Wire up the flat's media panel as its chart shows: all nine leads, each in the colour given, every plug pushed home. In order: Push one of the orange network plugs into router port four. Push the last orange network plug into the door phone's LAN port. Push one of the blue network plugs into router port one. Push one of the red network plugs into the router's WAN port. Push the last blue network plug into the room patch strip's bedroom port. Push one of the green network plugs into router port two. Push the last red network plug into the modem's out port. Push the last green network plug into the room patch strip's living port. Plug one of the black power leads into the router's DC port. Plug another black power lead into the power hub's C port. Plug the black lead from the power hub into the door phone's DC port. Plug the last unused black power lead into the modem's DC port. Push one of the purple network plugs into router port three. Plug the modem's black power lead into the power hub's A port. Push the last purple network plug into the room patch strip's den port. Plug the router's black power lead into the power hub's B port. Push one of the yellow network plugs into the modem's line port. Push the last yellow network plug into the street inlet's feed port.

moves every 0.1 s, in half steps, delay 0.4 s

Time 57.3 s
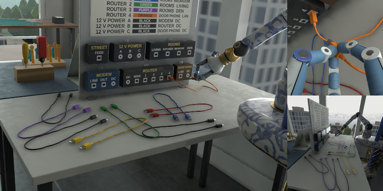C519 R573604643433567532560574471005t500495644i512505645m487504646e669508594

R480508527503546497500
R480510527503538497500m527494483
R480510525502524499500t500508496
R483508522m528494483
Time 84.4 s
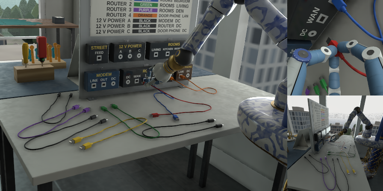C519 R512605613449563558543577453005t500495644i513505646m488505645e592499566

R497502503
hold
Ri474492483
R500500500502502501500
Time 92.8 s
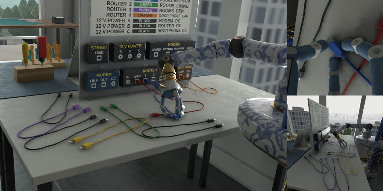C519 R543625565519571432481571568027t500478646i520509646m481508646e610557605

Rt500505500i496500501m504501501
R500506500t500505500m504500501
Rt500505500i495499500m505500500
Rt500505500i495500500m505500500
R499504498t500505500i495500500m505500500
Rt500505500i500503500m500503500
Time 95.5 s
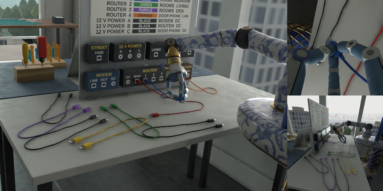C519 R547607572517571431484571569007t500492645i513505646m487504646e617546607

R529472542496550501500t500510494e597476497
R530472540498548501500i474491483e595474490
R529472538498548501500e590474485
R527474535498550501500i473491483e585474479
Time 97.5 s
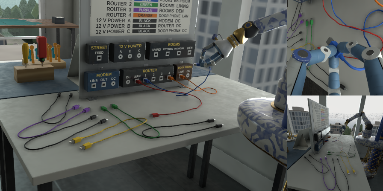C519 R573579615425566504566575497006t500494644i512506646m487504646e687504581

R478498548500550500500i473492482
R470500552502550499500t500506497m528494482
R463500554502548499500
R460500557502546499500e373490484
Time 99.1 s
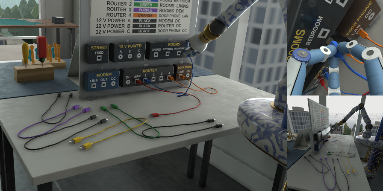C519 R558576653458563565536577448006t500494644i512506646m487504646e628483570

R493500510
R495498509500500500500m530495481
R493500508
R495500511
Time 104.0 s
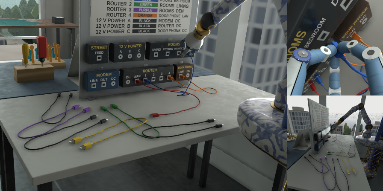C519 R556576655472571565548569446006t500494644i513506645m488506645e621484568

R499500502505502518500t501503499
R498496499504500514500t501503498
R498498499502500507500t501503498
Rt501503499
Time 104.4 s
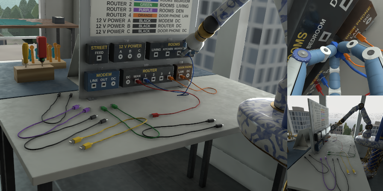C519 R557576655466565568539575447006t500494644i513506645m488505645e622483568

R500500500499500502500t501503499
Rt501503499
Rt501503498
R500500500t501503498
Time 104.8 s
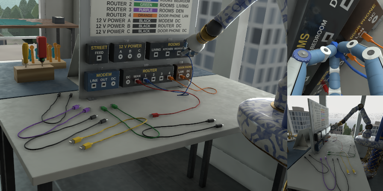C519 R556576655461560570531580449006t500494644i513506645m488505645e627484572

R504500501502498501500t501503499
R505500504504498501500t501503499
R502500507t501503499
R494500507t501503498
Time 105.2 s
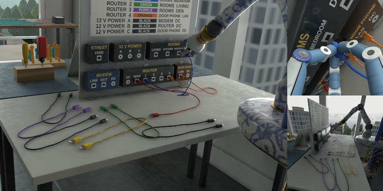C519 R556576655460560570531580449006t500494644i513506645m488505645e627484572

R493500508t501503498
R495500509t501503499
R495500511t501503499
R495500511t501503499
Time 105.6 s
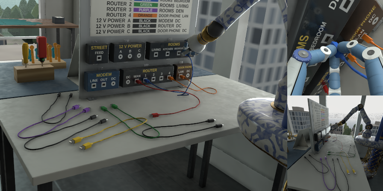C519 R557576656460559570531581450006t500494644i513506645m488505645e629485574

Rt501502499
R498500506t501502499
Rt501502499m529493482
Rt501502499
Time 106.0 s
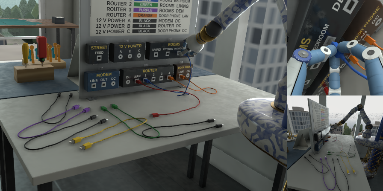C519 R555576658459559570531581450006t500494644i513506645m488506645e627486575

R498500506t501505497i465489473m533489475
R495500509t501506496i463488471m535488473
R494500513t501506497i465490474m533489476
R494500513t501505497m533489475
R491502516t501504498
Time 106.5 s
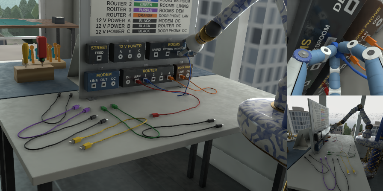C519 R555576658459559570531581450006t500495644i513506645m488506645e627486575

R491502518t501504498
R490502520t501504498
Rt501504498
Rt500515489i472484479m528484479
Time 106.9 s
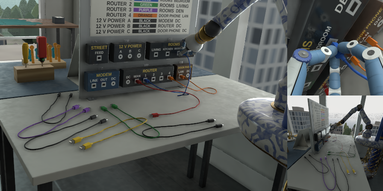C519 R554576659459559570531581450005t500495643i512506645m488506645e627487575

hold
Rt500514490
Rt500511493i476487485m523487485
R498500506t500504497i490495495m510495495
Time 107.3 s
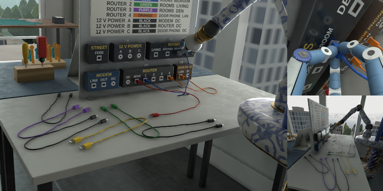C519 R553576660459559570531581450005t500496643i512507645m488506645e626487576

R505500497t500499500i500501500m500500501
R505500497t500498500i500501500m499501500
R503500497t500498500i501501499m499501499
R504500495t500498500i501501499m499501499
R507500492t500493501i504503500m497503500
R515492477t500487503i507505501m494506501
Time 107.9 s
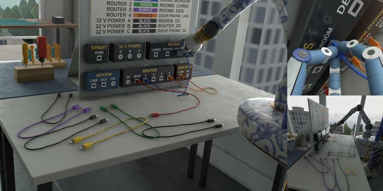C519 R554576660460559570531581450006t500496642i514506646m487506646e626487576

R526482460t500487503i505504501m494505501
R542478433t500491503i502502501m497502501
R554480414498498499500t500495501m500500501
R547494401496496499500t500497501m501499500
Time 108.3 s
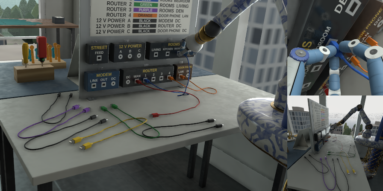C519 R555576658460559570531581450012t500492643i516507645m484507645e627486575

R530510396m501500500
R492522400495498496500
R452530407495496496500
R427536416495496496500
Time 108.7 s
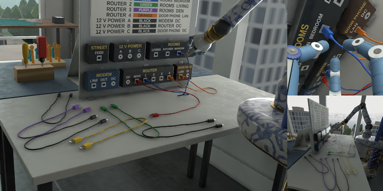C519 R564572645459559570531581450029t500479646i520511646m479512647e634479564

R418536424495496496500
R415534427494496498500
R413534427494496498500
R412534429497496497500
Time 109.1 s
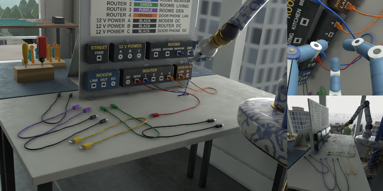C519 R562576622458561568533579449029t500478647i520511647m480512647e633475556

R412534429497494497500
R412534429494494498500
R414534429494496498500
R414534429496496499500
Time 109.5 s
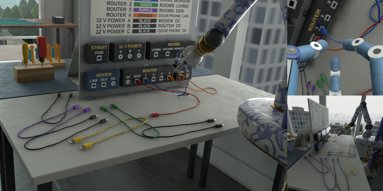C519 R543584606458564564536577447029t500478647i520511647m480512647e620481562

R412534429496494499500
R411532434496494499500
R410532443496496499500
R411532478496496499500
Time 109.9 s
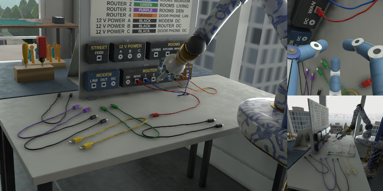C519 R524592590457567561539574446029t500478647i520511647m480512647e603490565

R413530519
R437542538498498501500
R462556539
R479550529499498502500
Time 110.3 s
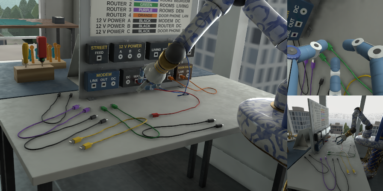C519 R504600575457569558542572445029t500478647i520511647m480512647e587502563

R491536518
R497518510
hold
hold
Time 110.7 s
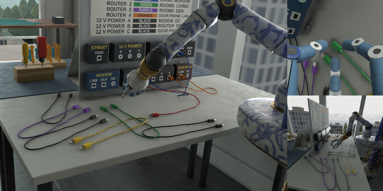C519 R489610580457571556544570444029t500478647i520511647m480512647e578516564

hold
hold
R492504500500498500500
R482510499
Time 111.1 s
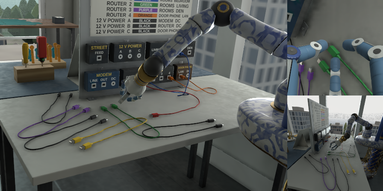C519 R488615582456571556544571445029t500478647i520511647m480512647e576520565

R472516496500498500500
R468520495500496500500
R474522497
R482522497
R492520498
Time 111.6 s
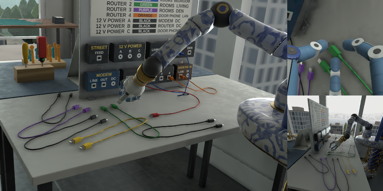C519 R486616582456571555544571445029t500478647i520511647m480512647e575522565

R498516499
R500510500
R500508500
hold
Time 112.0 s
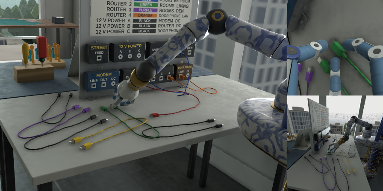C519 R480621581455571554546571446029t500478647i520511647m480512647e572529563

Ri500502500
Rm499503501
Ri500503501
Rt500503500i498501501m502501501
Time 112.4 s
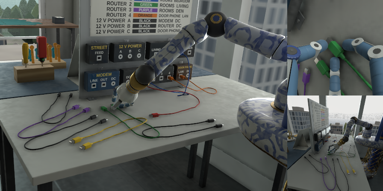C519 R480624581455571554545571446028t500478647i520510646m481510646e571530563

R500504500500502500500t500505500i496500501m504500501
R500506500t500505500i495499500
R500506500t500505500i495499500m505499500
R499506502t500505500i495499500m505499500
Rt500505500i496499500
R500504500t500505500i500502500m500502500
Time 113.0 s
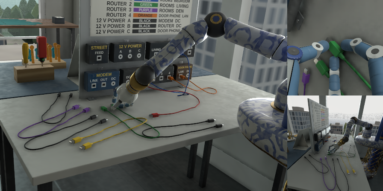C519 R480624581455571555545571445022t500481647i518508646m483508646e571531563

Rt500505500
R500504500t500505500
Rt500501499i496501499m503501499
R500502500t500504497i491497497m508497497
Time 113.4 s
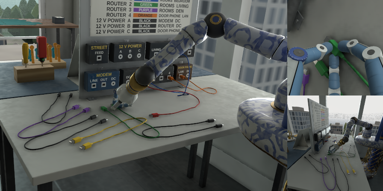C519 R479624581455571555545571445013t500487647i514506646m486505646e571531563

R502490501
R502472501m509497497
R506450500t500504498i491497496m510497496
R512438503t500504498i489496495m511497495
R519444508t500504498i488496494m512496494
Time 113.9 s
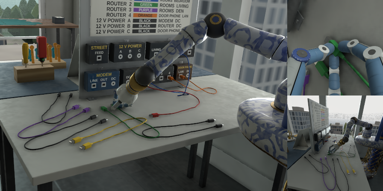C519 R479624581455570555545571446011t500490646i514506646m486506646e571531563

R523458507t500505498i487495493m514496493
R521470506
R515480504t500504498
R508490502i487496493
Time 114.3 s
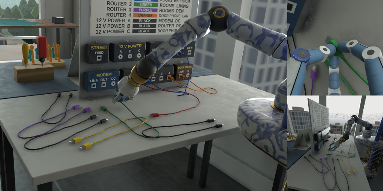C519 R481615581455570555545571446008t500493645i513505646m487505646e574524564

hold
Rt500503498i486496493
Rm515496492
R502500499t500505497i484495491m517495490
